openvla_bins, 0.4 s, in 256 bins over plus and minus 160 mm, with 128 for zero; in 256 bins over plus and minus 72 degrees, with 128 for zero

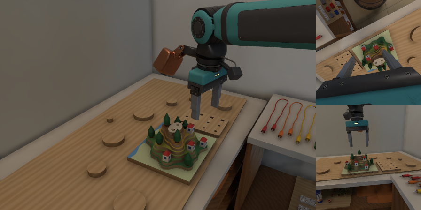R 131 10 713, 1 87 49, -70 35 -62, 80. Camera 503, -1 -87 -49

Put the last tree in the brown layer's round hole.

done
